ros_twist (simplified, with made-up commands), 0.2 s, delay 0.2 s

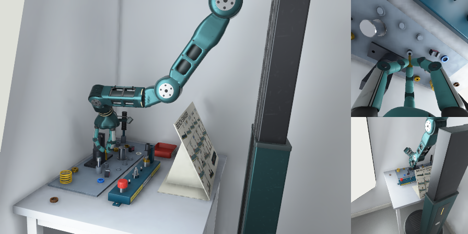R 498 -67 91, 0 0 -100, 9 100 0, 8, tips 0 -10 152, 11 6 152, -12 7 152. Base. Camera 43 1100 563, 15 -96 -25, -98 -17 8

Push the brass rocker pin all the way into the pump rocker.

twist: {linear: {x: 0.001, y: 0.000, z: 0.153}, angular: {x: 0.00, y: 0.00, z: 0.00}}
gripper: {position: 0.022}
thumb: {thumb_x: 0.000, thumb_y: 0.000, thumb_z: 0.000}
index: {index_x: 0.000, index_y: 0.000, index_z: 0.000}
middle: {middle_x: 0.000, middle_y: 0.000, middle_z: 0.000}
cmd_vel: {linear: {x: 0.000, y: 0.000}, angular: {z: 0.00}}
